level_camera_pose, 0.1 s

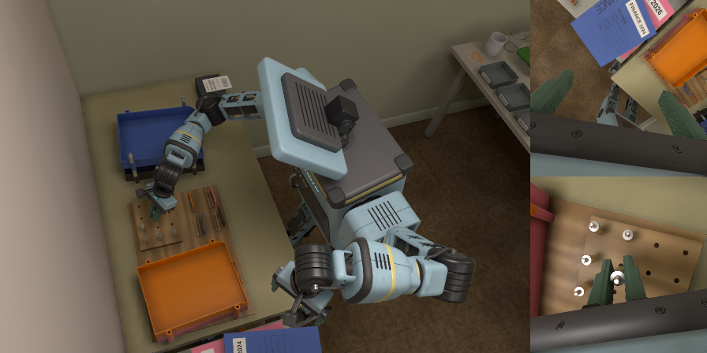R -267 1507 809, -30 91 -29, -69 0 72, 14. L 158 1043 354, -1 100 0, -78 -1 62, 110. Base. Camera 1611, 7 83 55, 100 -8 0
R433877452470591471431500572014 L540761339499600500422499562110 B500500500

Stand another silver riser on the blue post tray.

R432864456469591473434500575000
